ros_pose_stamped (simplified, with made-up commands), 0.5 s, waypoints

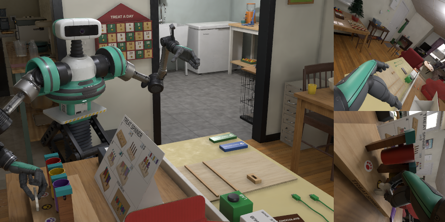R 539 -546 884, 58 -17 -80, 35 94 5, 3, tips 16 37 124, 24 54 125, 7 54 125, -10 43 56, -22 42 51. L 474 313 1216, 56 -74 -38, -76 -64 12, 96, tips 15 12 123, 21 -106 124, 4 -106 125, -13 -107 122, -28 -104 102. Base. Camera 1687 -1065 1592, -66 68 -32, 72 69 -1
right_pose: {position: {x: 0.5390, y: -0.5455, z: 0.8842}, orientation: {x: 0.176, y: 0.932, z: -0.031, w: 0.316}}
right_gripper: {position: 0.0027}
right_thumb: {thumb_x: 0.0158, thumb_y: 0.0366, thumb_z: 0.1236}
right_index: {index_x: 0.0242, index_y: 0.0542, index_z: 0.1252}
right_middle: {middle_x: 0.0071, middle_y: 0.0544, middle_z: 0.1247}
right_ring: {ring_x: -0.0102, ring_y: 0.0427, ring_z: 0.0561}
right_little: {little_x: -0.0221, little_y: 0.0422, little_z: 0.0509}
left_pose: {position: {x: 0.4744, y: 0.3126, z: 1.2165}, orientation: {x: 0.766, y: -0.323, z: 0.481, w: 0.279}}
left_gripper: {position: 0.0960}
left_thumb: {thumb_x: 0.0151, thumb_y: 0.0120, thumb_z: 0.1231}
left_index: {index_x: 0.0211, index_y: -0.1057, index_z: 0.1242}
left_middle: {middle_x: 0.0040, middle_y: -0.1062, middle_z: 0.1253}
left_ring: {ring_x: -0.0125, ring_y: -0.1069, ring_z: 0.1216}
left_little: {little_x: -0.0281, little_y: -0.1044, little_z: 0.1022}
base: {forward: 0.0000, left: 0.0000, turn_left: 0.000}

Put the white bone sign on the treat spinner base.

right_pose: {position: {x: 0.5384, y: -0.5455, z: 0.8639}, orientation: {x: 0.176, y: 0.932, z: -0.032, w: 0.316}}
right_gripper: {position: 0.0003}
right_thumb: {thumb_x: 0.0183, thumb_y: 0.0543, thumb_z: 0.1167}
right_index: {index_x: 0.0215, index_y: 0.0446, index_z: 0.1213}
right_middle: {middle_x: 0.0059, middle_y: 0.0458, middle_z: 0.1204}
right_ring: {ring_x: -0.0106, ring_y: 0.0422, ring_z: 0.0560}
right_little: {little_x: -0.0218, little_y: 0.0422, little_z: 0.0508}
left_pose: {position: {x: 0.4742, y: 0.3126, z: 1.2166}, orientation: {x: 0.766, y: -0.323, z: 0.481, w: 0.279}}
base: {forward: 0.0000, left: -0.0001, turn_left: 0.000}
